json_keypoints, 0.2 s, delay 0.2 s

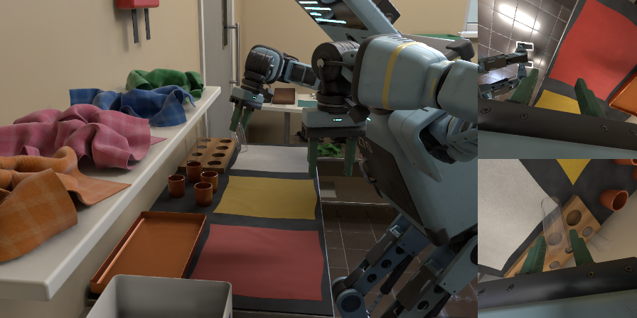R 437 -261 123, 33 8 -94, 71 64 30, 38. L 345 292 187, 0 1 -100, 100 -9 0, 59. Base. Camera 645 1041 498, -15 -93 -34, -99 16 -1
{"right": {"points": [396.8, -270.4, 235.8, 416.2, -279.2, 114.2, 457.2, -242.2, 131.9]}, "left": {"points": [344.2, 291.2, 307.4, 384.0, 288.5, 187.6, 305.3, 295.5, 187.3]}, "base": [0.0, 0.0, 0.000]}

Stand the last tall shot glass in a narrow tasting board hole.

{"right": {"points": [405.3, -274.7, 237.5, 439.9, -294.8, 121.8, 468.5, -258.1, 134.0]}, "left": {"points": [344.2, 291.1, 307.5, 384.0, 288.4, 187.7, 305.3, 295.4, 187.4]}, "base": [0.0, 0.1, 0.000]}
